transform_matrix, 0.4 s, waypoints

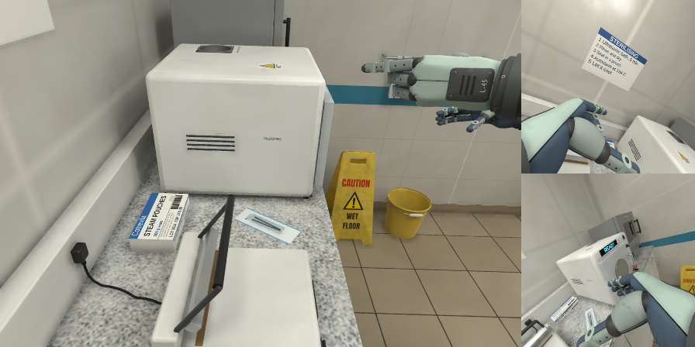R 433 18 396, 48 81 -32, 85 -53 -7, 81, tips 13 -10 103, 18 89 104, 3 90 105, -11 90 102. L 412 407 581, 83 -53 -18, -54 -84 0, 61, tips 13 11 103, 13 -89 104, 5 -36 63, -9 -33 58. Camera 216 860 690, 61 -61 -51, -70 -72 3
right matrix: 0.222 0.846 0.485 0.433 0.238 -0.529 0.815 0.018 0.946 -0.065 -0.319 0.396; gripper: 0.081; thumb: 0.013 -0.010 0.103; index: 0.018 0.089 0.104; middle: 0.003 0.090 0.105; ring: -0.011 0.090 0.102
left matrix: 0.152 -0.539 0.828 0.412 -0.101 -0.842 -0.530 0.407 0.983 -0.003 -0.182 0.581; gripper: 0.061; thumb: 0.013 0.011 0.103; index: 0.013 -0.089 0.104; middle: 0.005 -0.036 0.063; ring: -0.009 -0.033 0.058

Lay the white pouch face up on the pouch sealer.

right matrix: 0.221 0.846 0.485 0.433 0.237 -0.529 0.814 0.018 0.946 -0.065 -0.318 0.396
left matrix: 0.246 -0.584 0.774 0.438 -0.074 -0.807 -0.586 0.391 0.966 0.087 -0.242 0.529; gripper: 0.042; thumb: 0.013 -0.003 0.098; index: 0.013 -0.075 0.098; ring: -0.009 -0.034 0.056
